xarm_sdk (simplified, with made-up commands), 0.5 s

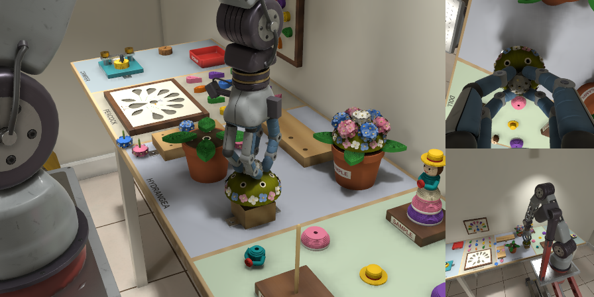R 652 147 108, 1 1 -100, 86 51 1, 8, tips 19 -12 146, 18 12 146, -18 12 146, -18 -13 146. Base. Camera 304 -577 585, 33 81 -48, 92 -39 -4
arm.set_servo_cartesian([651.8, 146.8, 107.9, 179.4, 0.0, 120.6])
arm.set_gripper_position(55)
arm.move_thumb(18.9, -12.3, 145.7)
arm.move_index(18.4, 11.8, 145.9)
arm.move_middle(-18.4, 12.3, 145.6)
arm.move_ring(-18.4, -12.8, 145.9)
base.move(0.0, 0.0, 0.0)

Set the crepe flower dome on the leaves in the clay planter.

arm.set_servo_cartesian([662.0, 217.8, 179.8, 179.9, -0.2, 124.1])
arm.set_gripper_position(0)
arm.move_thumb(18.7, -8.2, 144.1)
arm.move_index(18.4, 5.3, 143.4)
arm.move_middle(-18.4, 5.9, 143.1)
arm.move_ring(-18.4, -5.6, 143.1)
base.move(-0.2, 0.0, 0.0)
